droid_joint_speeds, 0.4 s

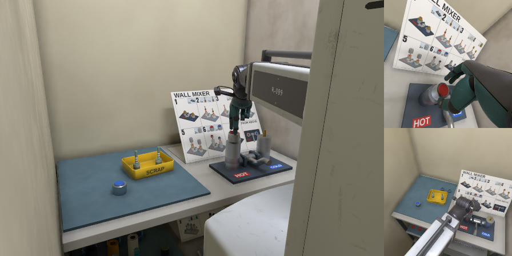R joints 15 91 22 -10 -55 16, 640 -167 164, 0 0 -100, 88 -47 0, 45, tips 15 17 122, 24 76 123, 7 77 122, -8 28 66, -17 31 57. Torso joints 699. Base. Camera -147 353 433, 88 -39 -28, -40 -92 2

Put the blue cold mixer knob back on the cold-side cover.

[-0.28, 0.08, -0.015, -0.18, -0.14, 0.30, 0.48, 0.000, 0.000, 0.000, 0.000, 0.002, 0.000, 0.000, 0.000, 0.000, 0.000, 0.004, 0.018, -0.001, 0.002, 0.014, 0.000, 0.000, 0.000, 0.000]
